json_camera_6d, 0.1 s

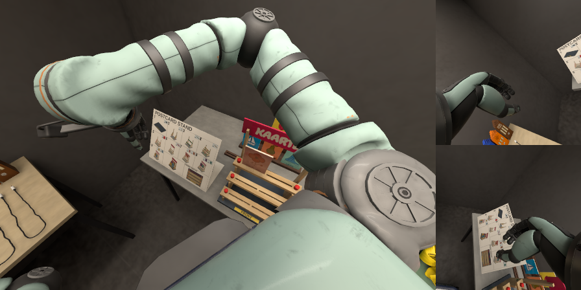R -198 -10 373, -4 69 72, -20 -72 67, 24, tips 12 21 105, 18 59 106, 3 57 105. L -571 139 269, -13 17 98, 21 97 -14, 20, tips 12 -23 105, 20 -56 106, 5 -56 106. Base. Head -30 50. Camera 739, 1 -64 -77
{"right": {"position": [-0.198, -0.010, 0.373], "rotation": [-0.980, 0.119, -0.162, -0.197, -0.715, 0.671], "gripper": 0.024, "thumb": [0.012, 0.021, 0.105], "index": [0.018, 0.059, 0.106], "middle": [0.003, 0.057, 0.105]}, "left": {"position": [-0.571, 0.139, 0.269], "rotation": [0.969, -0.187, 0.160, 0.210, 0.967, -0.143], "gripper": 0.020, "thumb": [0.012, -0.023, 0.105], "index": [0.020, -0.056, 0.106], "middle": [0.005, -0.056, 0.106]}, "base": [0.000, 0.000, 0.000], "head": [-0.522, 0.871]}

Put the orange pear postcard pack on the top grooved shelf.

{"right": {"position": [-0.148, -0.030, 0.389], "rotation": [-0.995, 0.067, -0.068, -0.095, -0.694, 0.714], "gripper": 0.025, "thumb": [0.012, 0.021, 0.105], "index": [0.018, 0.059, 0.106], "middle": [0.003, 0.058, 0.105]}, "left": {"position": [-0.571, 0.139, 0.268], "rotation": [0.969, -0.186, 0.162, 0.210, 0.967, -0.144], "gripper": 0.020, "thumb": [0.012, -0.023, 0.105], "index": [0.020, -0.056, 0.106], "middle": [0.005, -0.056, 0.106]}, "base": [0.000, 0.000, 0.000], "head": [-0.522, 0.871]}
